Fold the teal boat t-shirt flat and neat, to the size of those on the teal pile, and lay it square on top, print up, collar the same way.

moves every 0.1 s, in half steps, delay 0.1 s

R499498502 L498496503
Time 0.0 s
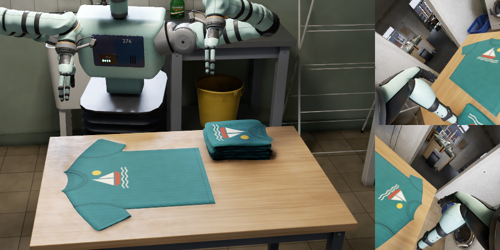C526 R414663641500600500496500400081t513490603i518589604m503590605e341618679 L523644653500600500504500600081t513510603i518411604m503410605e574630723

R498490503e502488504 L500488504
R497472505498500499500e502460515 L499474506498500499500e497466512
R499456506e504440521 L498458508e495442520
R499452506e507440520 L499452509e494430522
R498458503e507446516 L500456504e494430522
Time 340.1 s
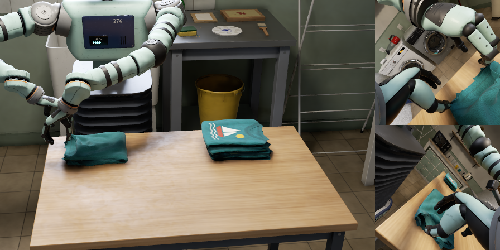C526 R399704665514599501598486513039t512514604i518565605m503565605e312644697 L404704637514599501598486513040t512487604i518434605m503435605e477646683

hold
R517504494498498515500 L507494500499500502500
R533512484497498528500 L512490495500500504500t500501500i500499500m500499500
R535514481495500532500 L516490493500500504500
R531514483494502529500 L516490493500500504500t500502500
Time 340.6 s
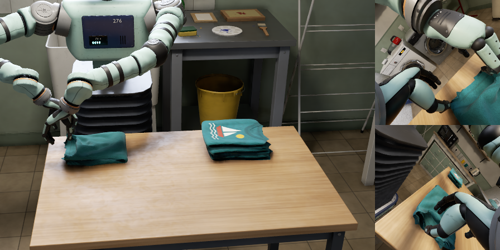C526 R402706662500600500599500514039t512514604i518565605m503565605e317644691 L405703636512599501598488513040t512487604i518434605m503434605e478646683

R524512487495502525500 L512490495500500504500m500499500
R521512489497500521500 L508490498498500503500i500499500m500499500
R516514493498500515500 L505492499
R511516497498500508500 L505494499
R504518500498500503500
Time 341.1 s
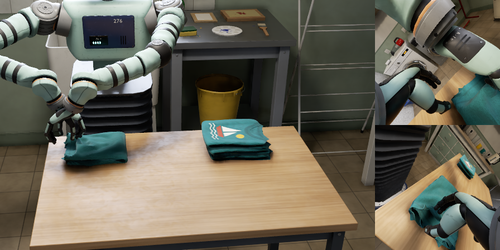C526 R407711658480598497597520513039t512514604i518565605m503565605e328644681 L408701634509600500599491513043t512488604i518433605m503433605e481646683

R501520503 L502496504
R501520503
R499520502
R499516502
R501510503
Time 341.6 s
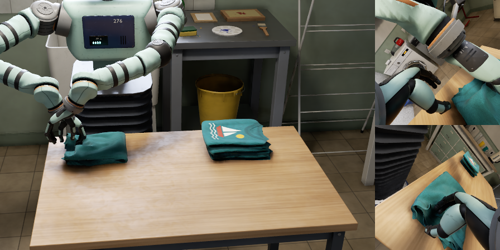C526 R407717658479598497597521513039t512514604i518565605m503565605e330648681 L408701634509600501599491513043t512488604i518433605m503433605e481646683

R499502502
R495498501
R490498501
R488498500
R488498500
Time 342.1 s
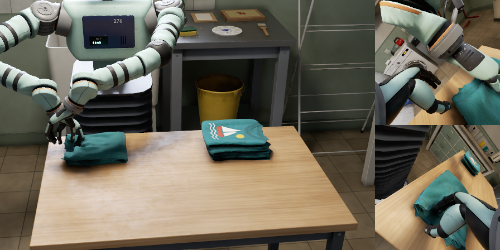C526 R405719658480598497597521513039t512514604i518565605m503565605e329649681 L408701634509600501599491513043t512488604i518433605m503433605e481646683

R488498500
R487498502
R487496502
R490496501
R493496500
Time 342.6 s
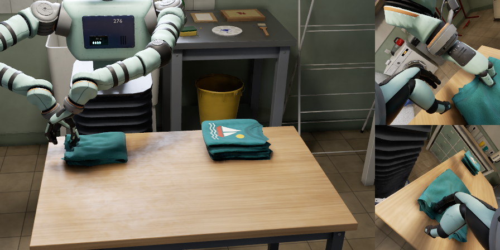C526 R402719657480598497597521513039t512514604i518565605m503565605e326648683 L408701634509600501599491513043t512488604i518433605m503433605e481646683

R493492503
R495486504
R497478505e498482499
R498472508
R498468511
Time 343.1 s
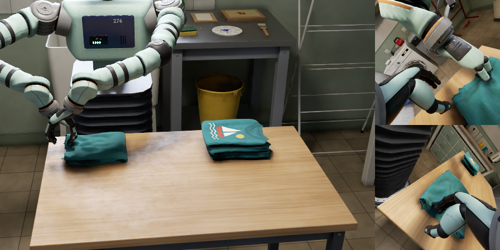C526 R400715658480598497597521513039t512514604i518565605m503565605e325645684 L408701634509600501599491513043t512488604i518433605m503433605e481646683

R499466509
R499478506
R501492503
hold
hold
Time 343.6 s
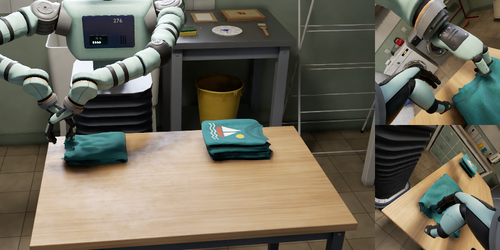C526 R399711659480598497597521513039t512514604i518565605m503565605e323641685 L408701634509600501599491513043t512488604i518433605m503433605e481646683

R506496513503500488500t501497500i500503500m500503500 L503504507501500498500t500503500i500497500m500497500
R511496525504500474500 L503512511501500494500
R510498527503500472500t500494500i500506500m500506500 L501516514502500489500t500505500i500495500m500495500
R509500524503500472500t500498500i500502500m500502500 L499516513502500489500t501502500i500498500m500498500
R508500521504500474500t500493500i500506500m500506500 L501516510500500493500t501506500i500495500m500495500
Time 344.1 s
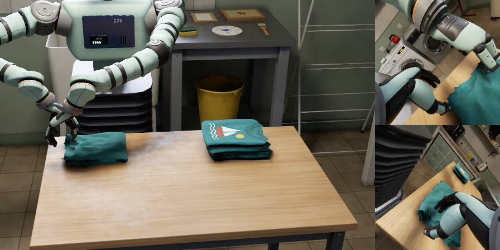C526 R402711663497600499599503513047t513510604i518569605m503569605e319644689 L408705636515599502598485512050t512492604i518429605m503429605e479646683

R508500518502500478500t500498500i500501500m500502500 L502516508500500493500t500502500i500498500m500498500
R508500514501500482500t500493500i500507500m500507500 L502516508501500494500t500506500i500494500m500494500
R506500510502500485500t500494500 L501514505500500496500
R504502505502500489500t500495500 L502514504499500497500t500504500
R503504502502500492500t500499500i500501500m500501500 L502516504499500497500
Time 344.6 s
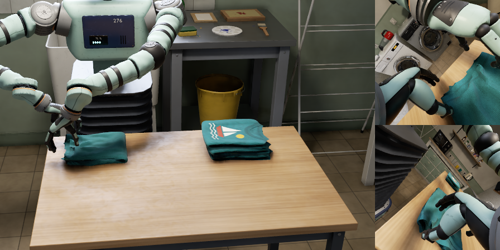C526 R404711667515599501598484513061t512503604i518576605m503576605e315649695 L408710637520598502597480512062t513498604i518423605m503423605e476648684

R503506502501500494500t500499500i500501500m500501500 L501516503499500497500
R502510504500500496500 L501514503
R502512504500500496500 L502514504499500497500
R502512504500500496500t500499500m500501500 L502514504
R503514502500500496500 L502514504
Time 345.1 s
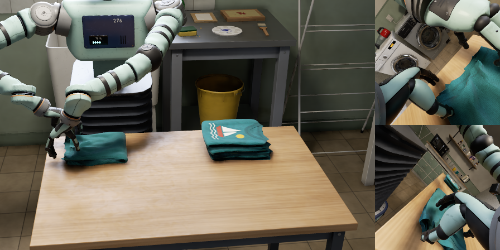C526 R404715667521598502597479513064t512501604i518578605m503577605e314653697 L408715637523597502597477512064t513499604i518422605m503422605e473651685

R503518502 L502514504
R502518504 L501514503
R501518503498500499500 L501514503501500498500
L502508504
R501500503500500500500
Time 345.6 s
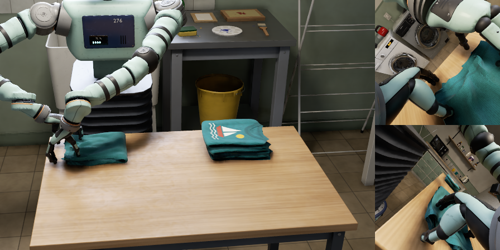C526 R404720667523597502596477513065t512500604i518578605m503578605e315657698 L408720637524597503596476512064t513499604i518423605m503423605e470654687

Lm501499500
Li499499500
Rt500503500i500498500m500498500 Lt500499500i500501500m501500500
R505498499501500498500t500506500i500496500 L504498505499500502500t500494500i500504500m500502500
R507500497t500503500i500497500 L508498507t500488500i500508500m500504500
R508500498t500503500i500498500m500499500 L510500506499500502500t501481499i499512500m500507500
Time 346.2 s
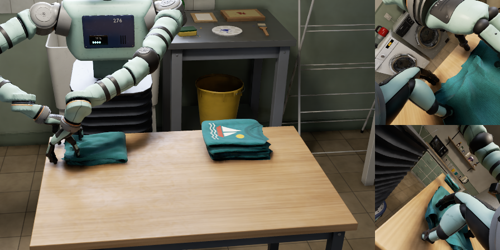C526 R405720667524597503596476513059t512504604i518575605m503576605e316658698 L408720637523597503597477512060t513496604i518424605m504423605e471654687

R509500501t500510500i500493500m500495500 L510500503t501482499i499513500m500508500
R508502502499500502500t501517499i500489500m500493500 L510498503501500503500t501482497i500514499m500510499
R510502503t501518499i500489500m500493500 L510498503500500504500t499505500i501500500m500502500
R510500503499500502500t501522496i499486498m500490499 L510498503t499505501i501500500
R508498502t501518496i499486498m500489499 L509498505t499503501i500501500m500500501
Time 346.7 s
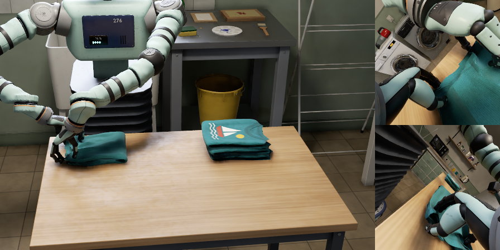C526 R407721667523597503596477513035t514519604i518564605m503569605e317659696 L410721638520598502597480512031t513479603i518438605m504433604e475655686

R507496504499500497500i500488498m500490499 L509498505t500503501i500499500
R507498504500500493500t500506499m500492500 L507498504500500496500t500500501i500502500m500504500
R505498503500500493500t500500501i500497500 L507498504501500494500m500505500
R505498503501500494500t500497502i500499500 L507498504501500494500t500499500
Rt500496502i500500501 L505498503500500496500m500504500
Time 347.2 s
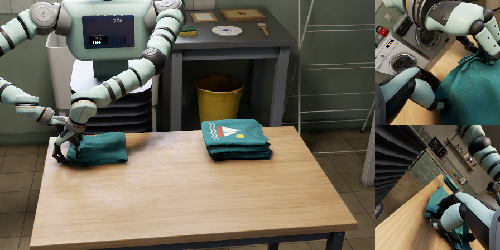C526 R408721667527596503595473513010t514532601i517553604m503557604e317661697 L412721638523597503596477512033t513483605i518439605m504436605e476654686

R503498502499500497500t500496502 Lt500494499i500503500m499500500
Rt499497501i500501500 Lt501490498i500506499m500501500
Rt499497501m500499501 L503498502t501489498i499507499m500501500
Ri500501501 Lt500493499i500504500
Ri500501501 Lt500498500
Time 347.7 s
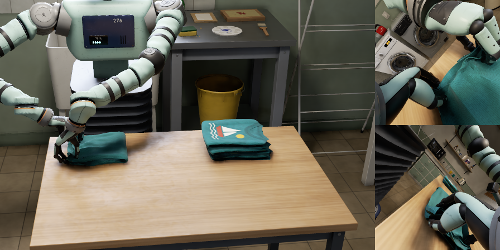C526 R409721667529596503595471513015t513527604i518553604m503556605e317662698 L412721638524597503596475512019t514473603i518444604m504438605e475654686

Rt500498501 L502496504t500501500m500501500
Rt500499500m500499500
Lt500502501i500499500
hold
Lt500502501
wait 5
Lt500501500
hold
hold
R503496502501500498500 L505498503499500497500t500501500
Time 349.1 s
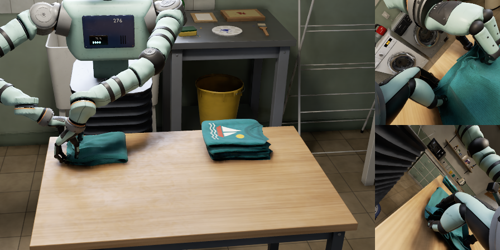C526 R409721667529596503595471513017t513525604i518554605m503556605e317662698 L412721638525597503596475512021t513475604i518444605m504439605e475654686

R506498501t500499500i500501500 L505498503500500496500t500502500m500502500
R506498501500500496500t500498501i500502500m500501500 L505496503501500494500m500504500
R505498503501500491500i500501500m500499500 L507496504501500491500t500500501i500503501
R505498503500500488500t501505499i500497499m500498499 L506498506500500488500i500503500m500504500
R505498503501500487500t501512497i500492498m500495499 L507498504501500487500t500497500i500504500m500504500
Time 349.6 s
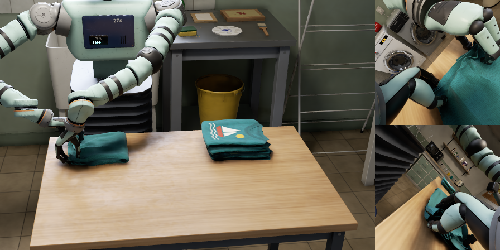C526 R410721667534594504593466512019t512524605i518555605m503555605e317664699 L413721638531595503594469512019t513476604i518445605m504443605e474653686

R508498502502500485500t502519493i500487496m500493497e503520511 L505498503503500483500i500503500m500504501
R506498501502500485500t502518493i500488496 L505498503503500483500m500504500
Rm500495498 L504496505502500489500t500494499i500504499m500501500
Lt501486496i499509497m500503498
R503498502i499490497 L502496504498500499500t502481493i499512495m500504497
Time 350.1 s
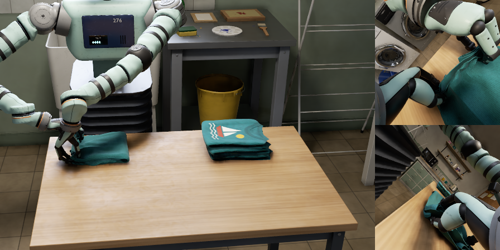C526 R411721667544590505589456512003t513534602i518549604m503551604e318669702 L414721638542591506590458511010t513471604i518450605m504448605e465652688

Rt501513495m501495499 Lt502484494m500505498
Ri499489496 Lt502485494i500510496
R501498503t502514495i499489496m501495499
Ri499488496m500494498 Lt502485494i499511496m500504499
Rt502515494 Lt502485493
Lm500505498
Ri498487495m500493498 Lt502484493i500512495
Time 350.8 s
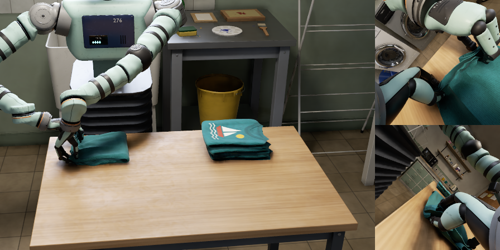C526 R411721667544590505589456512003t514534603i519549605m504549604e317669702 L414721638542590505590457512002t513466603i517452604m503450604e464652688

hold
Rt502516494
Rt502517493i500487495
hold
Ri500486495m500493497
R507492504499500502500 L507490504500500504500
R514480504499500506500 L516480505499500506500
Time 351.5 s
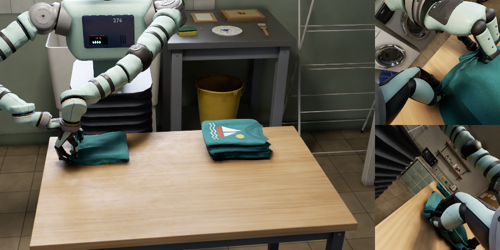C526 R411721667544590505589456512003t513533603i518548605m503549605e317669702 L414721638542591505590457512001t513465603i518452604m503451604e464652688

R519474504499500509500t502518492i498486494m501493497 L520474505498500508500e551480481
R519472504499500509500 L520472505499500509500e547480484
R518472506498500511500 L520472505499500509500
R518472506498500511500 L519472504499500509500
R518472506499500509500 L518472506499500509500
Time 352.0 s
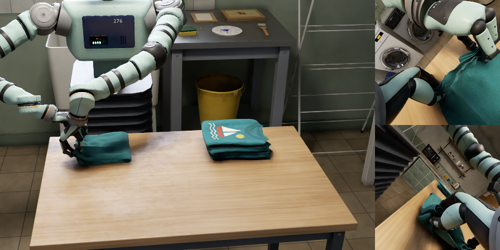C526 R415715668537593504592463512002t513533603i517548605m504548605e318662696 L418716639535593504593464512001t513465603i518452604m503451604e479648684

R519472504499500509500 L518472506500500507500
R519472504499500509500 L519472504500500507500
R516474505499500509500 L519474504499500509500
R518474506497500510500 L519474504499500509500
R519472504497500510500 L518472506499500509500
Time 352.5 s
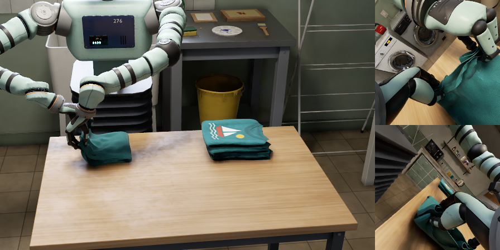C526 R419709668528596504595471512002t513533603i517548605m504548605e321654690 L423709639528596503595472513001t513465603i518452604m503451604e489644682

R519472504499500509500 L518472506499500509500
R518472506499500509500 L519474504500500507500
R513480505 L514480504501500505500
R505490503501500503500
hold
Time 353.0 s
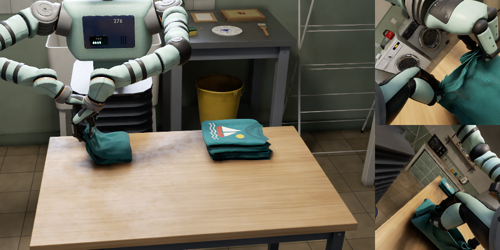C526 R423703669521598502597479513002t513533603i517548605m504547605e324648685 L427702640521598502597479513001t513465603i518452604m503451604e498642682

hold
hold
hold
R509484505499500502500 L507484504499500502500
R513470505 L511470504498500503500
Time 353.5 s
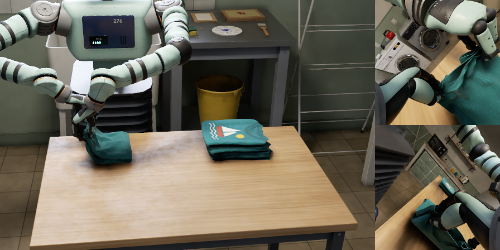C526 R423702669520598502597480512002t513533603i517548605m504547605e324648685 L426702640521598503597479512001t513465603i518452604m503451604e498643682

R514466504500500504500 L514466504500500504500
R514466504e514472485 L514466504500500504500
R514466504498500503500t502519492e513474487 L514466504
R511466504498500503500e511478490 L511466504501500503500
R511466504500500504500 L510464503500500504500
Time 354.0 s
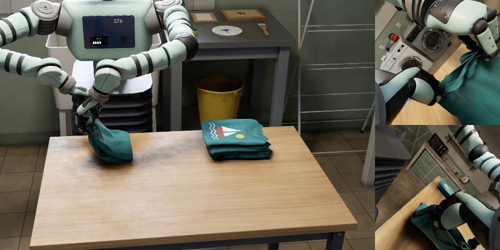C526 R426694669517599501598483513002t513533603i517548605m504547605e327641682 L430694640518598502598482513001t513465603i518452604m503451604e503639683

R510466503i500486494 L510464503500500504500
R507466504501498503500m500493497 L510466503
R507466504500498504500 L507466504500500504500
R505464503498500503500 L505466503
R503466502500500504500 L503466502500500504500e504482500
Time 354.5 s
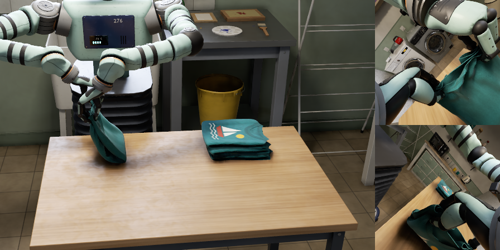C526 R428685670514599501598486513002t513533604i517548605m503547605e329635680 L431685641514599501598486513001t513465603i518452604m503451604e508635684

R503466502500500504500 L501466503
R503466502 L503466502500500504500
R503466502500500504500 L503464502
R502466504 L503466502498500503500
R503464502498500503500 L503466502500500504500
